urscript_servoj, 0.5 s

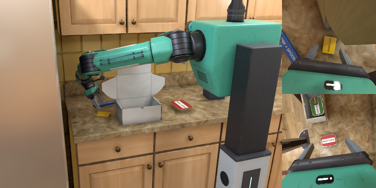R joints 77 25 -71 104 87 -86 -14, 544 13 317, 0 35 -94, 100 1 0, 110. L joints 63 61 -84 65 110 -80 -120, 563 510 68, -20 -40 -90, -89 45 0, 73. Torso joints 842. Base. Camera -1007 783 710, 89 -30 -34, -32 -95 1
servoj([1.3509, 0.4378, -1.2395, 1.8160, 1.5099, -1.5000, -0.2467]) # right
rq_move(0) # right
servoj([1.0924, 1.0724, -1.4652, 1.1315, 1.9239, -1.3932, -2.0988]) # left
rq_move(85) # left
set_torso([0.842])
set_base([0.000, 0.000, 0.0000])

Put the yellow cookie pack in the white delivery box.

servoj([1.0371, 1.0362, -1.5013, 1.1073, 1.9383, -1.3066, -2.1219]) # left
set_base([0.000, 0.000, 0.0005])
